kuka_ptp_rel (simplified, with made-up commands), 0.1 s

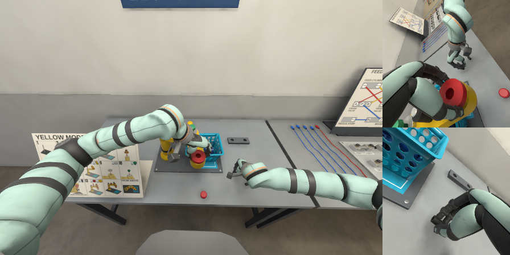R joints 46 61 -75 124 44 -88 128, 411 -207 53, 2 8 -100, 97 -25 0, 7, tips 12 27 105, 20 46 106, 5 47 105. L joints 64 36 -50 120 93 -92 43, 376 -16 237, 1 4 -100, -32 95 4, 46, tips 12 -10 104, 20 -69 105, 6 -68 105. Torso joints 300. Base. Head 2 40. Camera 114 1 633, 72 2 -70, 3 -100 0

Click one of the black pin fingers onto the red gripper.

R: PTP_REL {A1 -0.46, A2 1.38, A3 0.28, A4 1.13, A5 -2.27, A6 4.37, A7 1.16}
R: GRIP(0.0)
L: PTP_REL {A1 0.17, A2 0.11, A3 -0.09, A4 0.29, A5 -0.35, A6 -0.19, A7 1.23}
L: GRIP(30.7)
